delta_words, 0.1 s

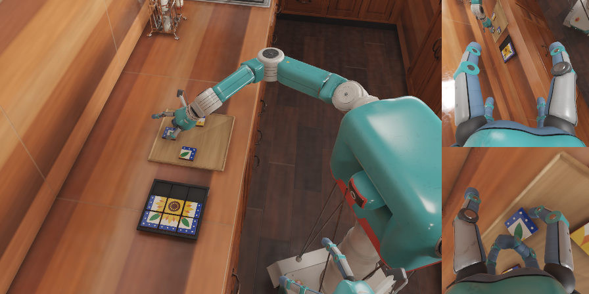R -179 1040 939, -64 75 14, 74 66 -16, 46, tips 0 -76 122, 36 0 123, 0 -17 79, -36 0 123. L 177 700 258, -34 67 66, 92 37 10, 126, tips 0 73 123, 73 0 123, 0 -73 123, -73 0 123. Base. Camera 1076, 0 77 63, 100 0 0

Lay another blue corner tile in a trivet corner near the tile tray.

R down 2 tipaway 0 open 1t500499500i500500500m500500500r500500500 L right 0 B500500500
